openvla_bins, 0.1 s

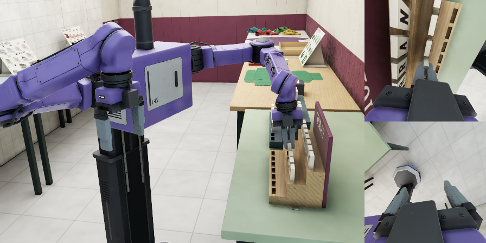R -136 35 849, 4 94 34, -58 30 -75, 94. L 363 79 1256, 15 96 25, -96 8 26, 11. Base. Camera 648, -4 -94 -34

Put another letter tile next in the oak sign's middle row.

128 128 128 128 128 128 255 128 130 129 128 128 128 0 128 128 128
